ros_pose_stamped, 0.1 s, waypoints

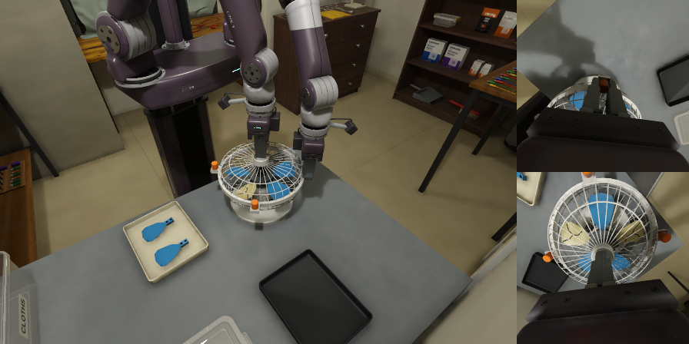R 391 -75 189, 0 0 -100, -61 79 0, 0. L 493 2 137, 0 1 -100, 61 -79 -1, 17. Base. Camera 783 -473 632, -52 52 -68, 71 70 -2
right_pose: {position: {x: 0.3910, y: -0.0750, z: 0.1888}, orientation: {x: 0.321, y: -0.947, z: 0.000, w: 0.001}}
right_gripper: {position: 0.0000}
left_pose: {position: {x: 0.4925, y: 0.0021, z: 0.1373}, orientation: {x: -0.947, y: -0.320, z: 0.001, w: 0.003}}
left_gripper: {position: 0.0169}
base: {forward: 0.0000, left: 0.0000, turn_left: 0.000}

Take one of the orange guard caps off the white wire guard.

right_pose: {position: {x: 0.3912, y: -0.0746, z: 0.1792}, orientation: {x: 0.316, y: -0.949, z: 0.000, w: 0.003}}
left_pose: {position: {x: 0.4929, y: 0.0024, z: 0.1414}, orientation: {x: -0.946, y: -0.324, z: 0.003, w: 0.006}}
left_gripper: {position: 0.0000}
base: {forward: 0.0000, left: 0.0001, turn_left: 0.000}
